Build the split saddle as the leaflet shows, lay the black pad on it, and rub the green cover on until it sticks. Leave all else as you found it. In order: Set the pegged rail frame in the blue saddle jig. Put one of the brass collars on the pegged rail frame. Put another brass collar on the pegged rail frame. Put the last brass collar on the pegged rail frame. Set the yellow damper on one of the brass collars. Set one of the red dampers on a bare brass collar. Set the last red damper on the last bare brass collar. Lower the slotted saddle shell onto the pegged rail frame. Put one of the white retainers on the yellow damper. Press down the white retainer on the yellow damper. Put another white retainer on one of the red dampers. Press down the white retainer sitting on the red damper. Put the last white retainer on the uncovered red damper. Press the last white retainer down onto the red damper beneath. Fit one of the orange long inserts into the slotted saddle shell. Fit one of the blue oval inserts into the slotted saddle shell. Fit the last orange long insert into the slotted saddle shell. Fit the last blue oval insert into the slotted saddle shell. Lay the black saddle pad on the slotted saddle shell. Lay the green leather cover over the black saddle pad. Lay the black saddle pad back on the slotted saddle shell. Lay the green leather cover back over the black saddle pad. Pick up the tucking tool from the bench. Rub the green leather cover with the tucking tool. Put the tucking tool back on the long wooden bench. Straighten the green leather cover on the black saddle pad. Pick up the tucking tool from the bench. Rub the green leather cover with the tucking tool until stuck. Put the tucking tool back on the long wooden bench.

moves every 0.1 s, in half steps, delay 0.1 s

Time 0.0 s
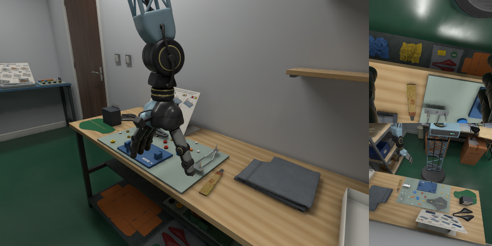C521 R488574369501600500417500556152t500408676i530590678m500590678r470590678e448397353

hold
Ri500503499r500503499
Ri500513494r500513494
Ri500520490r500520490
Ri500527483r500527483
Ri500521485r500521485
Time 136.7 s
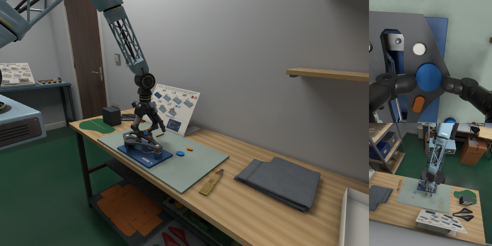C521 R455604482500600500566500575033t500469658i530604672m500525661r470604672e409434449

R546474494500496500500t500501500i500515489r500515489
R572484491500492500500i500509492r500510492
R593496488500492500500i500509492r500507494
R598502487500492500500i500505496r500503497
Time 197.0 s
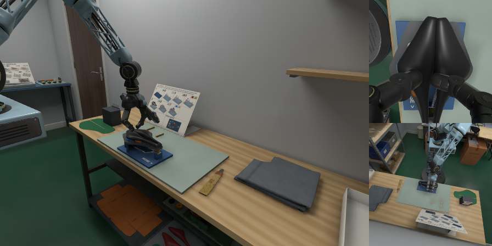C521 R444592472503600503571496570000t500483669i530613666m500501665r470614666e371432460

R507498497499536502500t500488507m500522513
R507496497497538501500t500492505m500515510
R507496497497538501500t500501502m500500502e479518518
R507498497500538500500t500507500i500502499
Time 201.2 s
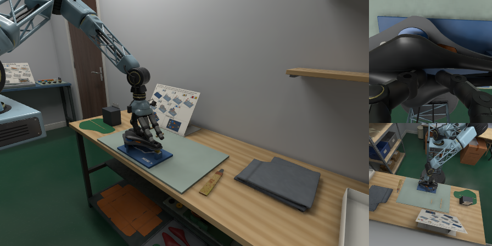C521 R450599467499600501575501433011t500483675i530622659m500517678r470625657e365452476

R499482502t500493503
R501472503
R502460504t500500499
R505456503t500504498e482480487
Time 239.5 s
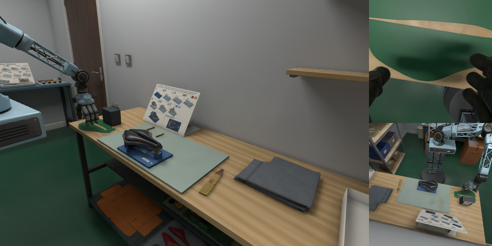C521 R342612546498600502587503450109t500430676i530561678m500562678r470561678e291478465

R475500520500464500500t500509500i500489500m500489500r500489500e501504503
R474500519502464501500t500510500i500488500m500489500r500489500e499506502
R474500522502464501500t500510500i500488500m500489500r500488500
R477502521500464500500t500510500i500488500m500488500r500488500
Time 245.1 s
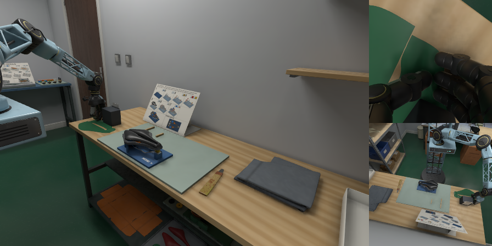C521 R348623579500600499522501598003t500489672i530514676m500515676r470516676e318493485

R499508497i500507502m500509503r500507503
Rt500493502i500505502m500508503r500507503
R500500500500500500500t500494502i500505502m500508503r500508503
Rt500494502r500508503
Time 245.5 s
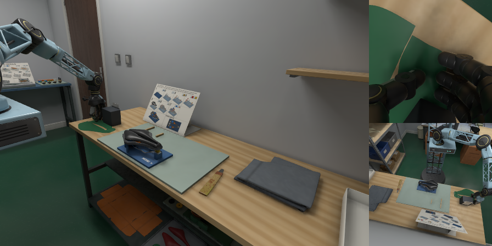C521 R348622579500600499522501597019t500478675i530520678m500520678r470520678e318493485

R500504500t500497501i500502501m500506502r500506502
Rt500500501i500499500m500504502
Rt500501500
Rm500503502r500503501
R501510498
R501518498496500502500m500503501
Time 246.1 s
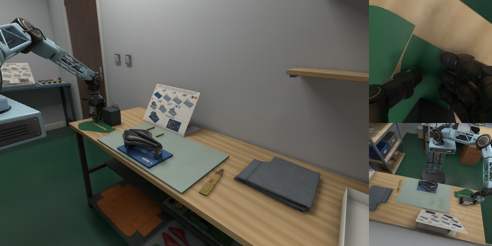C521 R348622579500600500522500598022t500476676i530521679m500522679r470523679e318493485

R499520497m500503501r500502501
R499520497m500503501r500501501
Rt500501500
R500520496i500499500r500501501
hold
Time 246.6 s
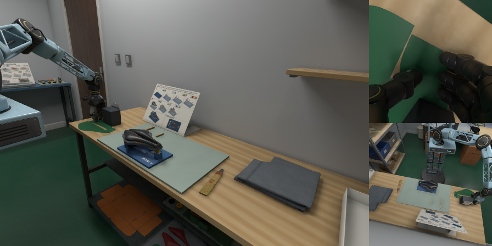C521 R348622579500600499522501598021t500477676i530520678m500521678r470522678e319493485

Rm500503501
hold
Rt500502499i500500499
Rt500501499i500501499r500501500
R500512496499500502500t500497499i500505499m500507501r500505500
R499502494502500501500t500492500i500508501m500512502r500510501
R500496496t500486500i500510501m500517502r500514501
R501494498t500488500i500509500m500518501r500515500
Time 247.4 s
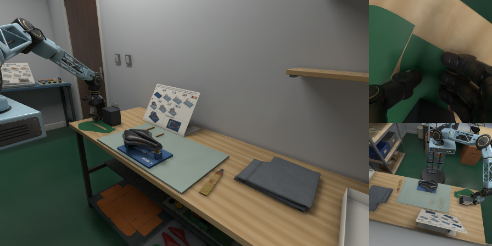C521 R348622578500600500522500598031t500473675i530526678m500527678r470527678e318492484

Rt500493501i500506500m500513500r500505500
Rt500498500m500501499r500499499
Rm500494499
Rt500501500m500493499
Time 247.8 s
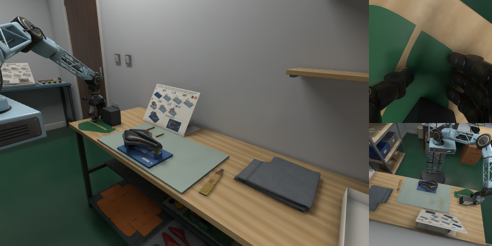C521 R348621578500600500522500598052t500464676i530533678m500540679r470535678e318491484

hold
Rm500497500
hold
Rm500499500
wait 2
R499506497503500499500
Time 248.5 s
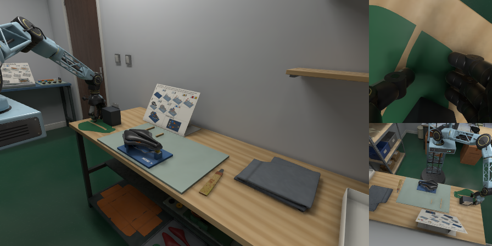C521 R348621578500600500522500598045t500465676i530533678m500533678r470534678e318491484

R499512494
R498514496503500499500
R498516499
hold
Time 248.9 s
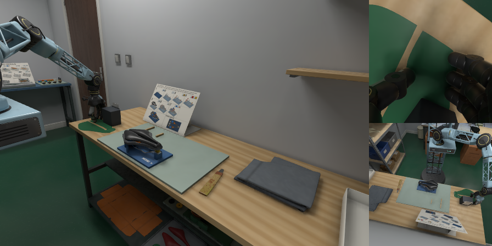C521 R348622578500600501522499598044t500466675i530533678m500533678r470534678e318491484

Rt500499501
hold
Rt500499501
Rt500500501i500498500m500499500r500499500
Rt500504500i500495500m500495500r500496500
R498518499t500508500i500492500m500492500r500492500
Rt500511500i500490500m500489500r500490500
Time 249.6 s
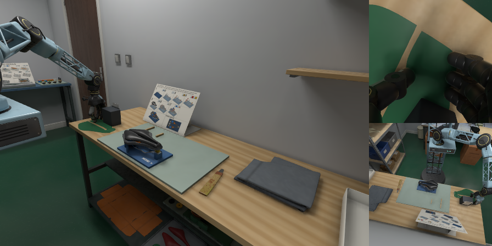C521 R348622578500600501522499598042t500466675i530530678m500532678r470532678e318491484

Rt500499500i500495500m500490500r500490500
R500518500i500495500m500496500r500496500
Rt500499500i500500501m500501500r500499500
Rt500508499i500497499m500499500r500498499
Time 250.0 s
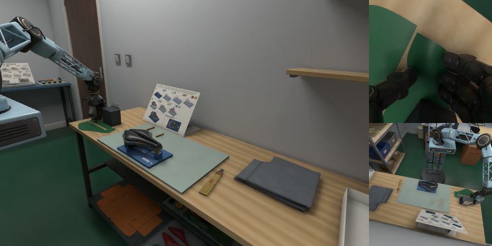C521 R348622578500600501522499598031t500468675i530522678m500522677r470523678e318491484

Rt500515497i500494498m500495499r500495498
Rt500520495i500491497m500492498r500492498
Rt500517495i500493498r500492498
Rt500512497i500494499m500493499r500493499
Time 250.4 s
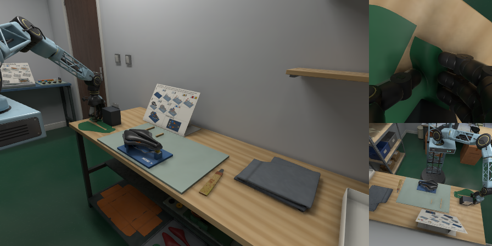C521 R348623578500600502522498598013t500481672i530516676m500518676r470519676e318492484

Rt500507498i500495499m500494499r500493499
Rt500503500i500496500m500496500r500495500
Rt500499502i500499501m500499501r500497501
Rt500496503i500501501m500500502r500499501
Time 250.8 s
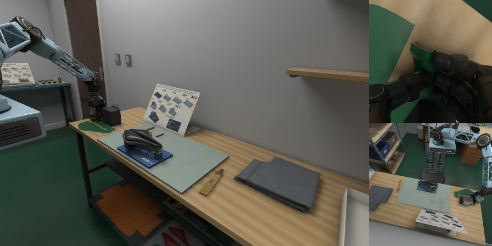C521 R348623579501600503522497598002t500488671i530511676m500513675r470514676e318491484

Rt500494503i500502501m500501502r500500501
Rt500494503i500502502
Rt500494503m500502502r500500502
R498514496t500494503r500501502
Ri500502501
Rt500496502i500501501m500501501r500500501
Rt500501501i500498500m500499501r500497500
Rt500506498i500496498m500496499r500495498
Rt500508497i500494498m500494499r500493498
